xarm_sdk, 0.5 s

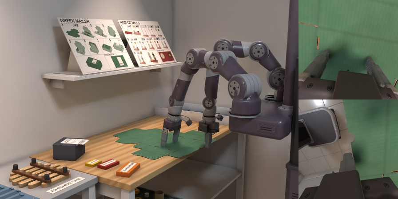R 347 -53 9, 0 1 -100, 100 -2 0, 0. L 527 34 17, 19 0 -98, -1 -100 0, 94. Base. Camera -542 1563 574, 61 -77 -18, -79 -62 0
right.set_servo_cartesian([346.8, -52.6, 9.0, 179.9, -0.4, 89.1])
right.set_gripper_position(0)
left.set_servo_cartesian([526.6, 33.6, 17.0, 179.9, -10.9, -0.4])
left.set_gripper_position(850)
base.move(0.0, 0.0, 0.0)

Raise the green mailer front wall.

right.set_servo_cartesian([357.5, -52.3, 17.4, 179.9, -0.4, 89.1])
left.set_servo_cartesian([519.8, 35.7, 2.8, 179.9, -10.5, -1.7])
